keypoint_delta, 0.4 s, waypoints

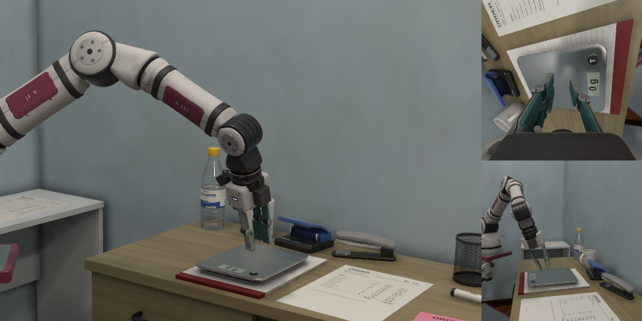R 44 442 1558, 16 94 31, -68 33 -66, 28. Camera 1291, 0 17 98, 100 -2 0

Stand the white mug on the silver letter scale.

R504477584527490510463501515
